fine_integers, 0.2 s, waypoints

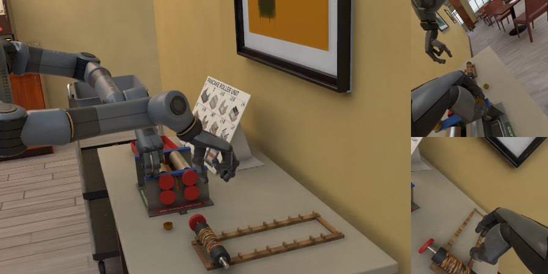R 655 -339 189, -1 0 -100, 99 17 -1, 34, tips 17 21 124, 26 72 125, 6 72 124, -13 40 67. L 505 -79 125, 0 -1 -100, -26 97 -1, 13, tips 20 -32 123, 25 -60 123, 6 -63 124, -14 -43 57. Base. Camera 456 -1486 666, 15 94 -31, 98 -18 -8
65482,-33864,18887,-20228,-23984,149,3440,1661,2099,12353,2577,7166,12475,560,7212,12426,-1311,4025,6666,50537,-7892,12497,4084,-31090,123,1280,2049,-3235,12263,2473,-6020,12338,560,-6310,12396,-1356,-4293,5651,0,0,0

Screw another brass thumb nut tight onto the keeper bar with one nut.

65531,-33856,18820,-20190,-24022,173,3469,1699,2038,12344,2620,7232,12479,560,7200,12425,-1322,4026,6653,50815,-7855,12620,8695,-30157,70,2737,1885,-2286,12332,2599,-7011,12388,560,-6983,12426,-1347,-4091,6050,27,0,6
